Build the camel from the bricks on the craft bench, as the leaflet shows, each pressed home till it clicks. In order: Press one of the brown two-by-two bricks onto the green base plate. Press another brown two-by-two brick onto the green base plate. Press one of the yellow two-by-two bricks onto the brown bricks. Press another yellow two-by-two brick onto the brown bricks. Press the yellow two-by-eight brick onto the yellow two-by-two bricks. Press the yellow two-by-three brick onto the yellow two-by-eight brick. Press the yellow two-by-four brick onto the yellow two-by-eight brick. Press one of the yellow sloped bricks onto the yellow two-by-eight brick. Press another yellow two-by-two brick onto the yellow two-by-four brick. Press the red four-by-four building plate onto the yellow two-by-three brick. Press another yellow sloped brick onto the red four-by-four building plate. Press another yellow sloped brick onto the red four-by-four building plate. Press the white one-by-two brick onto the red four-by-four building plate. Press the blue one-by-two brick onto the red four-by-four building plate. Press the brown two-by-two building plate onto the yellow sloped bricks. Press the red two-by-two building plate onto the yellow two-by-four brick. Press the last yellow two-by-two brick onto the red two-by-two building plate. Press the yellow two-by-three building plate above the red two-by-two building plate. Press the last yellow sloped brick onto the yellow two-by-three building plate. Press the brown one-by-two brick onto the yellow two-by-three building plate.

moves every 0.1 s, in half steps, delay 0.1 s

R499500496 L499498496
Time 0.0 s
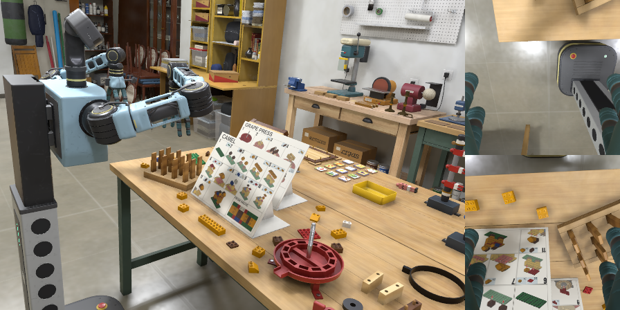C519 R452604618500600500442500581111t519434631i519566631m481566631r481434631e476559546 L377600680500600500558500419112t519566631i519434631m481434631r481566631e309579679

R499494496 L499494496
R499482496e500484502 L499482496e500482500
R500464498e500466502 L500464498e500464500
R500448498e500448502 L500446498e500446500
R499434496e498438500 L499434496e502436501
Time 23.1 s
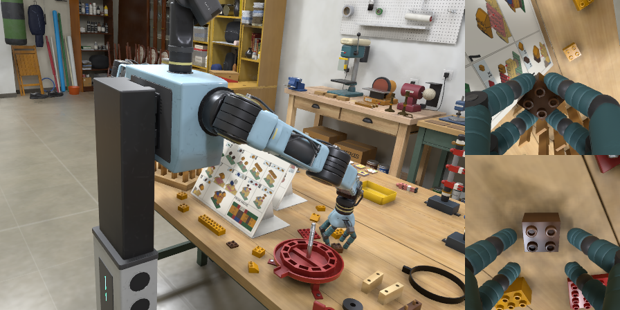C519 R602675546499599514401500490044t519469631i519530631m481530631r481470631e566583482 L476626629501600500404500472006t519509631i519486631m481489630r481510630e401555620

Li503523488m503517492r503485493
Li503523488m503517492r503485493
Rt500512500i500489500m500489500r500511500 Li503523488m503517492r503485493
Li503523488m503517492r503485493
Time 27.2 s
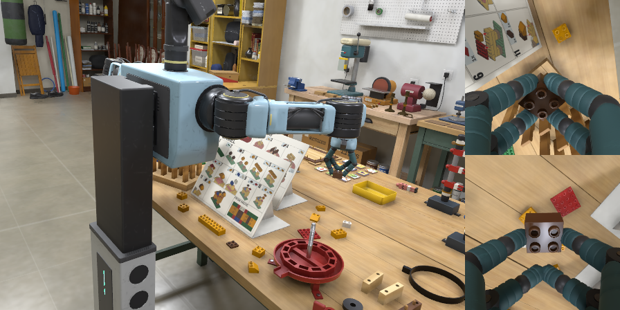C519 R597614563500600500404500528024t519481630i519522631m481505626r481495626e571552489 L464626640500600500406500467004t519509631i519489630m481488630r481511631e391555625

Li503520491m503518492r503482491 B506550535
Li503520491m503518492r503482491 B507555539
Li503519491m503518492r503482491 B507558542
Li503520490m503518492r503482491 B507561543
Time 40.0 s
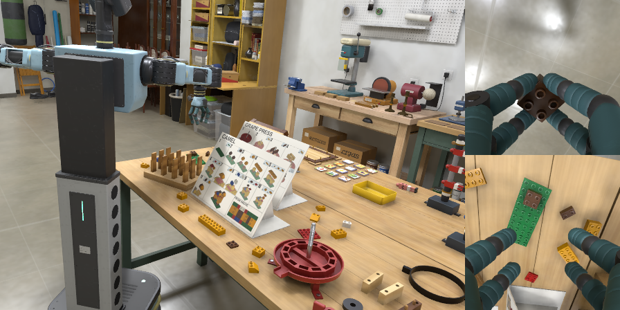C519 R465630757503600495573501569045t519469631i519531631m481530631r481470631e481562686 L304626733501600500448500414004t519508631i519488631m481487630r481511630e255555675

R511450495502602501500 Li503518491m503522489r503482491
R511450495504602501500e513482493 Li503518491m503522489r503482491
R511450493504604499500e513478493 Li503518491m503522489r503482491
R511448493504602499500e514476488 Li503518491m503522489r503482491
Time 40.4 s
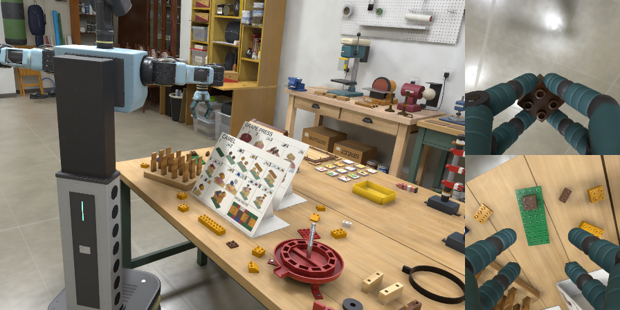C519 R466622757500600496598501518045t519469631i519531631m481530631r481470631e483559684 L304626733501600500448500414004t519508631i519488631m481487630r481511630e255555675

R511446493502602500500 Li503518491m503522489r503482491
R513440495504602499500 Li503518491m503522489r503482491
R513438493502602500500 Li503518491m503522489r503482491
R513436495502598500500 Li503518491m503521489r503482491
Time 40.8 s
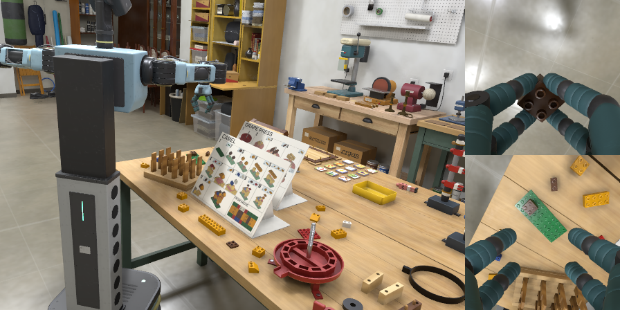C519 R468613756499600498593500462045t519469631i519531631m481530631r481470631e486556682 L304626733501600500448500414004t519508631i519488631m481487630r481511630e255554675

R511436493501588498500 Li503518491m503521489r503482491
R509446494501570498500 Li503519491m503521489r503482491
R507456494501552498500 Li503519491m503521489r503482491
R505472497500532500500 Li503519491m503521489r503482491
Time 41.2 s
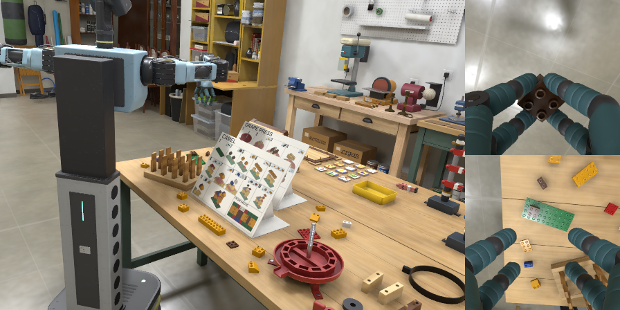C519 R470603756499600500566500425045t519469631i519531631m481530631r481470631e487552681 L304626733501600500448500414004t519508631i519488631m481487630r481511630e255554675

Re495488505 Li503518491m503521490r503482491
Li503518491m503521490r503482491
Li503519491m503521490r503482491
Li503519491m503521490r503482491
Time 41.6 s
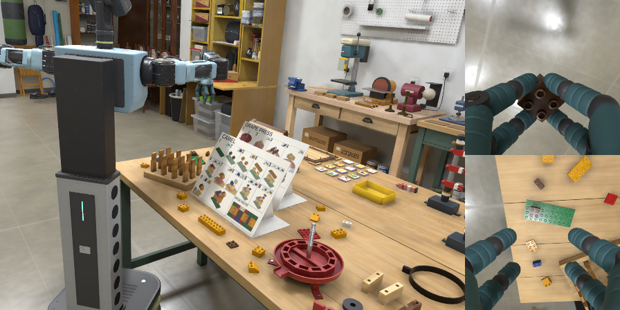C519 R470601756499600500558500418045t519469631i519531631m481530631r481470631e487551681 L304626733501600500448500414004t519508631i519488631m481487630r481511630e255555675

Li503519491m503521490r503482491
Lt498487494i503519491m503521490r503482491 B499499498
Li503519491m503521489r503482491 B495495490
Li503519491m503521489r503482491 B488489477
Li503519491m503521490r503482491 B480482464
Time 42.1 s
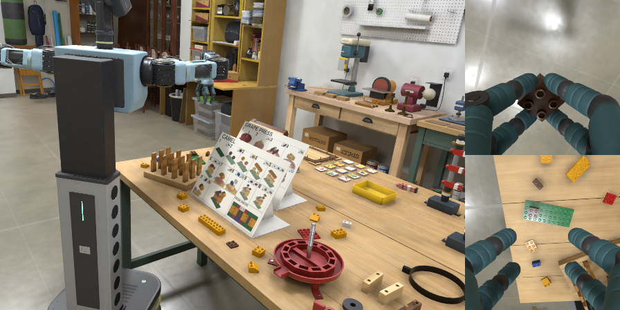C519 R471601754500600499557500418045t519469631i519531631m481530631r481470631e488550679 L305626733501600500447500415004t519508631i519488631m481488630r481511630e256555675

Li503519491m503521490r503482491 B473476452
Li503519491m503521490r503482491 B468471441
Li503519491m503521490r503482491 B463468433
Li503519491m503521490r503482491 B460466428
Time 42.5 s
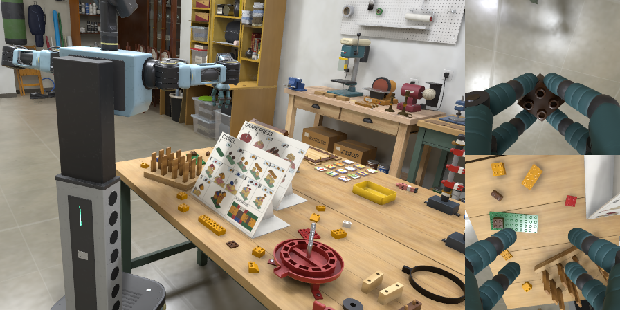C519 R496601727499600500545500411045t519469631i519531631m481530631r481470631e502550650 L328626729501600500436500423004t519508631i519488631m481488630r481511630e271555679

Li503519491m503521490r503482491 B458465425
Li503519491m503521490r503482491 B458464424
Li503519491m503521490r503482491 B459465426
Li503519491m503521490r503482491 B462467431
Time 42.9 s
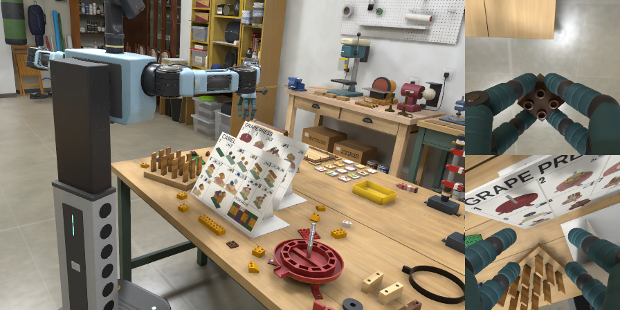C519 R525601677499600500524500403045t519469631i519531631m481530631r481470631e514550601 L362626716501600500421500439004t519508631i519488631m481488630r481511630e296555680

Li503519491m503521490r503482491 B466471438
Li503519491m503520490r503482491 B471475447
Li503519491m503520490r503482491 B477480458
Li503519491m503520490r503482491 B485485471
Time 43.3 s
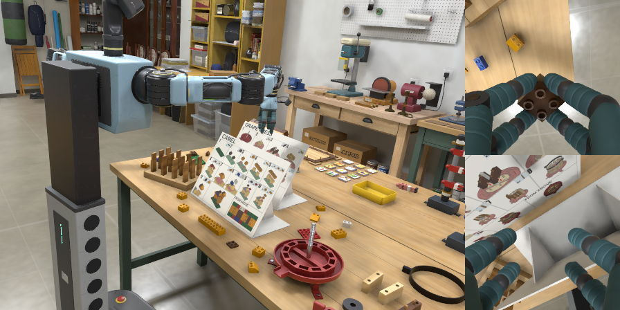C519 R542601630499600500505500400045t519469631i519531631m481530631r481470631e516550558 L389625699500600500411500455004t519508631i519488631m481488630r481511630e317555677

Li503519491m503520490r503482491 B492492484
Li503519491m503520490r503482491 B498498492
Lt499486493i503519490m503520490r503482491 B502502488
Li503519491m503520490r503482492 B504504475
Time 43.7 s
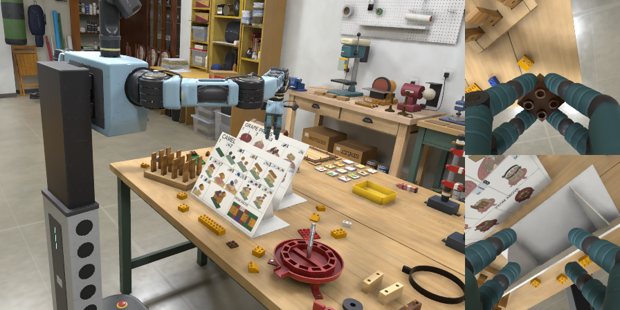C519 R545601615499600500499500400045t519469631i519531631m481530631r481470631e515550545 L397626693500600500408500460004t518509631i519488631m481488630r481511630e323555676

R497498497 Li503519490m503520490r503482491 B506506461
Li503519490m503520490r503482491 B507508449
Li503520490m503520490r503482491 B509509440
Li503520490m503520490r503482491 B510509432
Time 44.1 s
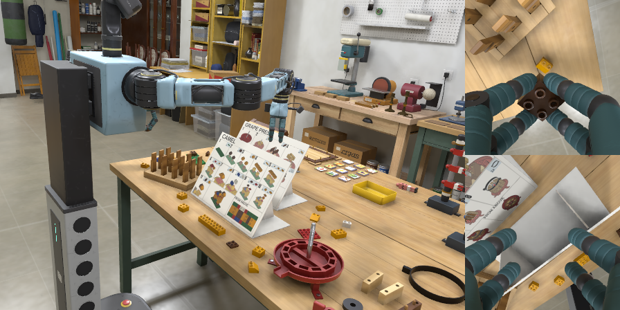C519 R549601603499600500489500401045t519469631i519531631m481530631r481470631e512550536 L410626697501600500404501470005t519508631i519487631m481488630r481511630e335555686

Li503520490m503520490r503482491 B511510427
Li503520491m503520491r503482492 B511511425
Li503520491m503520491r503482492 B511511425
Li503520490m503519490r503482491 B510510427
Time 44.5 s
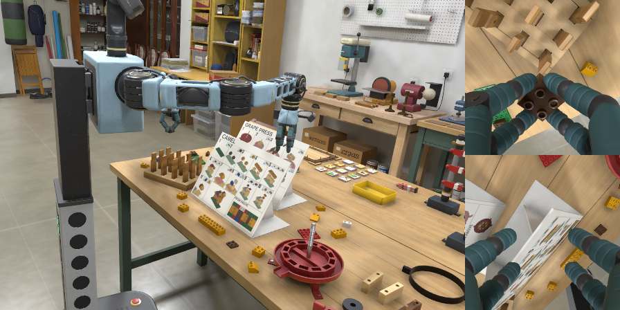C519 R554601575499600500468500405045t519469631i519531631m481530631r481470631e503550517 L438626696500600500400500491005t519508631i519487631m481488630r481511630e362555702

Lt498486493i503520490m503519490r503482491 B509509433
Li503520490m503519490r503482491 B508508441
Li503520490m503519491r503482491 B507507450
Li503520490m503519491r503482491 B506506461
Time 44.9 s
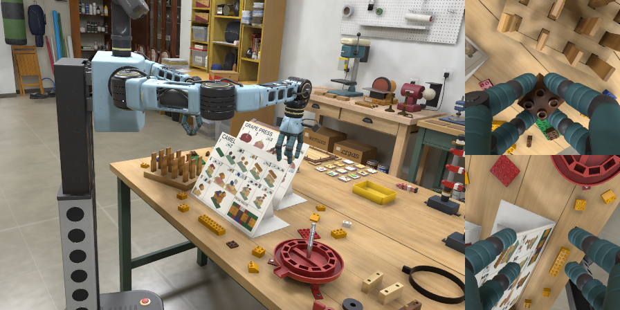C519 R552601548499600501449500414045t519469631i519531631m481530631r481470631e491550502 L463626690500600500401500512005t519508631i519487631m481488630r481511630e390555711

Li503520490m503519491r503482491 B504504475
Li503520490m503519491r503482491 B502502489
Li503520490m503519491r503482491
Li503520490m503519491r503482491
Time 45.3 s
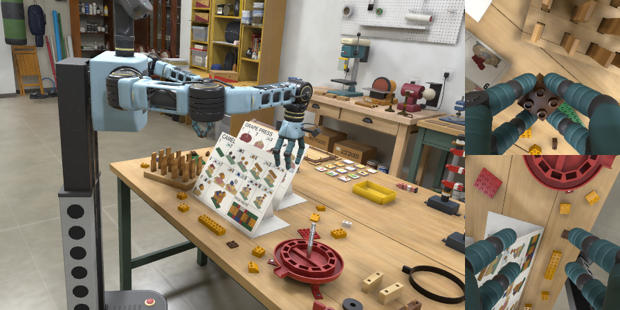C519 R551601538499600501442500418045t519469631i519531631m481530631r481470631e486550496 L474626687500600500402500520005t519508631i519487631m481488630r481510630e403555713

Li503520490m503519491r503482491
Li503520490m503519491r503482491
Li503520490m503519490r503483491
Li503520490m503519490r503483491
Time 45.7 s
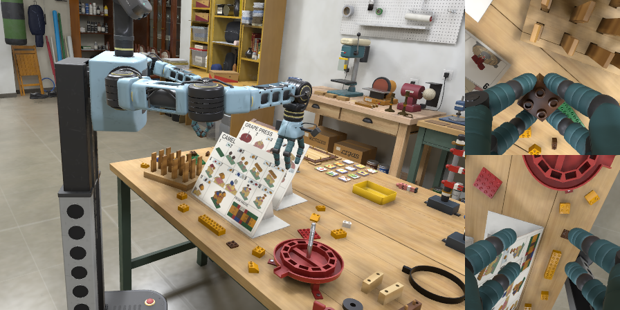C519 R550601538499600501443500418045t519469631i519531631m481530631r481470631e486550496 L473626687500600500402500520005t519508631i519487631m481488630r481510630e402555713

Li503520490m503519490r503483491
Li503520490m503519491r503483492
Li503520490m503519491r503483492
Li503521490m503520491r503484492
Li503521490m503520490r503484492
Li503521490m503520490r503484492
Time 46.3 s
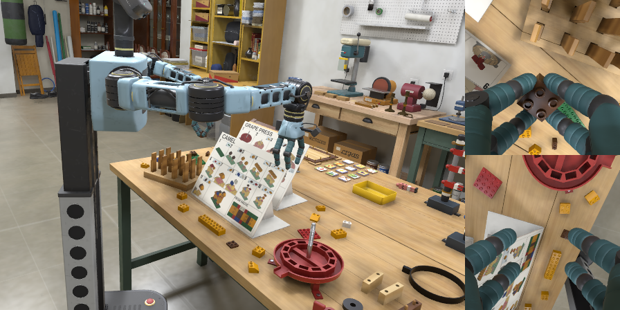C519 R551601538499600501443500418045t519469631i519531631m481530631r481470631e486550496 L473626687500600500402500520005t519508631i519487631m481488630r481510630e402555713

Li503521490m503520490r503484492
L498494500i503521490m503520490r503484492
L497488505i503521490m503520490r503484492
L495486522i503521490m503520490r503484492
L490496554500502500500i503521490m503520490r503484492
L487518585500504500500i503521490m503520490r503484492
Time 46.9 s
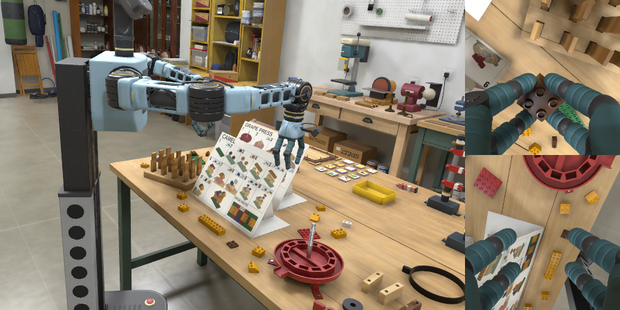C519 R551601538499600501443500418045t519469631i519531631m481530631r481470631e486550496 L473625688500600500402500520005t519509631i519487631m481488630r481510630e402555713

L484554613500510500500i503521490m503520490r503484492
L483584627500514500500i503521490m503520490r503484492
L480608632502518500500i503521490m503520490r503484492
L480620632502520500500i503521490m503520491r503484493
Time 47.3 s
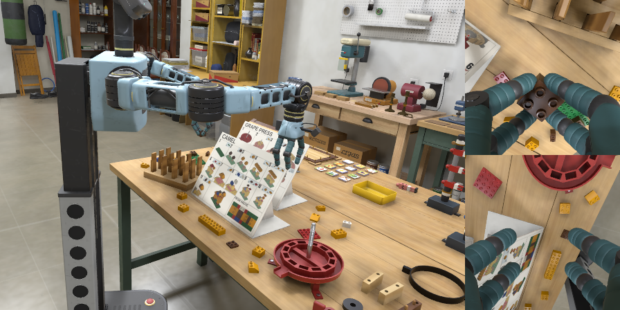C519 R550601538499600501443500418045t519469631i519531631m481530631r481470631e486550496 L471631704500600499403500524005t519509631i519487631m481488630r481510630e398555713

L480624630504520499500i503521490m503520491r503484493
L482624624504518499500i503521490m503520491r503484493
L483622609504514499500i503521490m503519491r503484492
L485612584504510499500i503521490m503519491r503483492
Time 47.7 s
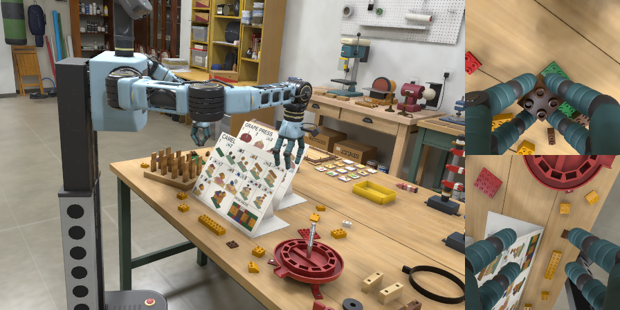C519 R551601538499600501443500418045t519469631i519531631m481530631r481470631e486550496 L469651725500600499406500534005t519509631i519487631m481488630r481510630e403557713

L490592554i503521490m503519491r503483492
L494566526504504499500i503521490m503519491r503483492
L498538509i503521490m503519491r503483492
Li503521490m503519491r503484492
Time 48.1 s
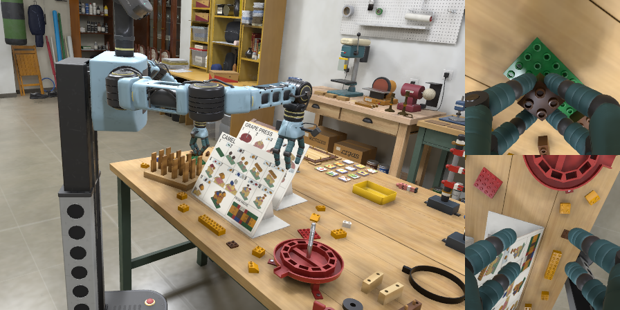C519 R551601538499600500443500418045t519469631i519531631m481530631r481470631e486550496 L467667736500600499408500538005t519509631i519487631m481488630r481510630e412564712

Li503521490m503519491r503484492
Li503521490m503519491r503484492
Li503521490m503519491r503484492
L498500499i503521490m503519491r503484492
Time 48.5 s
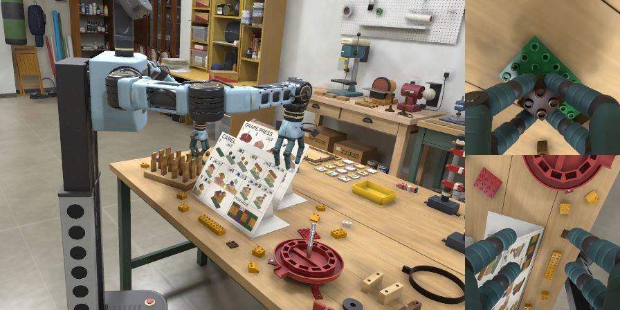C519 R550601538499600500443500418045t519469631i519531631m481530631r481470631e486550496 L467669736500600500408500539005t519509631i519487631m481488630r481510630e413565712

L496504501498504500500i503521490m503519491r503484492
L491512504496508501500i503521490m503519491r503484492
L491516504496508501500i503521490m503519491r503484492e520510497
L492518502i503521490m503519491r503484493e518506496
